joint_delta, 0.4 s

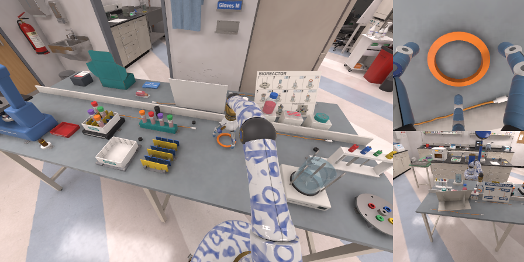R joints -15 57 -3 56 3 67 -18, 654 148 33, -1 0 -100, 86 50 -1, 131, tips 0 -73 147, 64 37 147, -64 37 147. Torso joints 528. Base. Head 14 45. Camera 19 171 695, 69 17 -71, 24 -97 0

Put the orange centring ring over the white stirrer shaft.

R500511501509500479500479t500506501i492495501m508495501 B500500500
